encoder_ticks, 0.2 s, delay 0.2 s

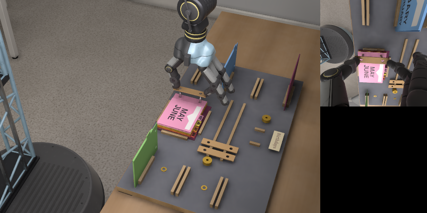R joints -14 68 -6 103 27 11 -8, 647 91 97, -1 -1 -100, 99 -12 -1, 76, tips 0 -51 176, 30 111 168, 0 48 175, -30 111 167. Torso joints 852. Camera 867 -978 1002, -21 71 -67, 96 28 -1
1888,2821,1980,3219,2359,2172,1956,76,0,-51,176,30,111,168,0,48,175,-30,111,167,852

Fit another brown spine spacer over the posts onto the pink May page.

1886,2845,1980,3199,2356,2175,1956,60,0,-45,176,30,110,168,0,39,174,-30,111,167,852
